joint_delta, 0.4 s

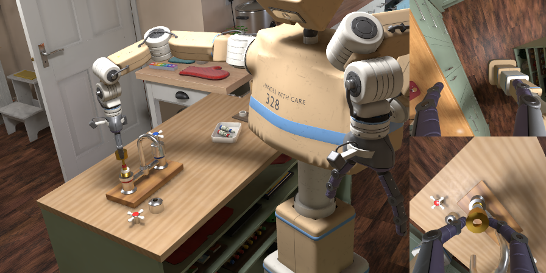R joints 101 65 -119 67 -74 12 -154, 362 -581 194, 0 0 -100, -40 -92 0, 35, tips 0 -27 145, 0 25 146. L joints -23 146 24 81 -85 50 -162, 366 455 483, 2 0 -100, 0 -100 0, 126, tips 0 75 146, 0 -74 147. Torso joints 668. Base. Camera 968 905 1015, -49 -75 -45, -81 58 -10

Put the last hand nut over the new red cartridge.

R447485465489585516521485t500527490i500461481 L500499501502501498502500 T501 B500500500
